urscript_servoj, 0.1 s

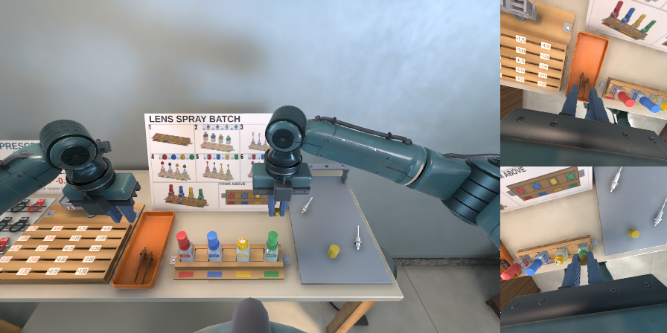R joints 75 24 -77 100 79 -99 72, 433 -60 965, -1 0 -100, 1 -100 0, 13. L joints 46 57 -42 118 68 -104 -132, 417 279 963, 11 1 -99, 2 -100 -1, 20. Torso joints 425. Base. Head 0 40. Camera 114 0 1363, 76 0 -64, 0 -100 0
servoj([1.3103, 0.4233, -1.3385, 1.7458, 1.3706, -1.7333, 1.2651]) # right
rq_move(225) # right
servoj([0.7981, 0.9867, -0.7344, 2.0553, 1.1872, -1.8153, -2.2967]) # left
rq_move(208) # left
set_torso([0.425])
set_base([0.000, 0.000, 0.0000])
set_head([0.0011, 0.7001])

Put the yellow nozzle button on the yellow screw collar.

servoj([1.3217, 0.2981, -1.3739, 1.7319, 1.3677, -1.7275, 1.3806]) # right
rq_move(238) # right
servoj([0.8015, 0.9861, -0.7329, 2.0562, 1.1901, -1.8189, -2.2956]) # left
set_torso([0.424])
set_base([0.000, 0.000, 0.0001])
set_head([-0.0007, 0.6998])
